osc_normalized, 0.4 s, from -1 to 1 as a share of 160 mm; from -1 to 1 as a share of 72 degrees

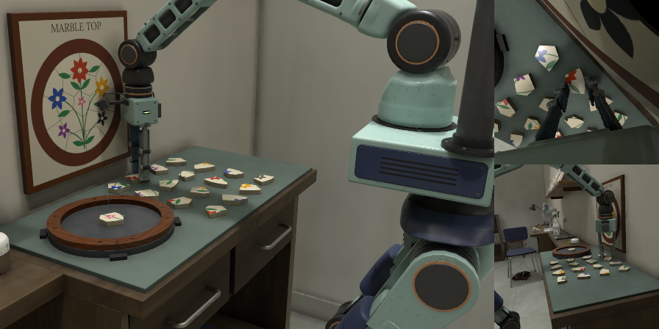R 658 -15 39, 0 0 -100, 85 -53 0, 37. Base. Camera -116 1009 468, 41 -86 -31, -90 -44 4

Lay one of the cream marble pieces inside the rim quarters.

[0.000, 0.000, 0.077, 0.000, 0.000, 0.000, 0.55, 0.000, 0.000, 0.000]
